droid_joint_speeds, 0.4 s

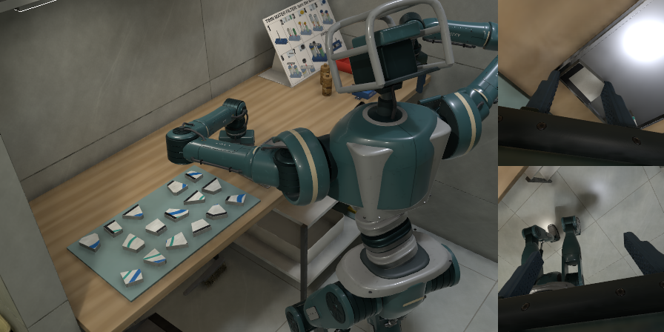R joints 147 66 -115 129 -55 98 -119, 293 -253 265, 0 0 -100, 0 -100 0, 110. L joints 87 44 -98 93 -93 80 24, 491 214 25, 0 0 -100, -43 -90 0, 56. Torso joints 368. Base. Camera -832 646 1033, 76 -27 -59, -37 -93 -6

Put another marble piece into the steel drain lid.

[0.00, 0.00, 0.00, 0.00, 0.00, 0.00, 0.00, 0.00, 0.00, 0.00, 0.00, 0.00, 0.00, 0.00, 0.00, 0.35, 0.000, 0.000, 0.000, 0.000]
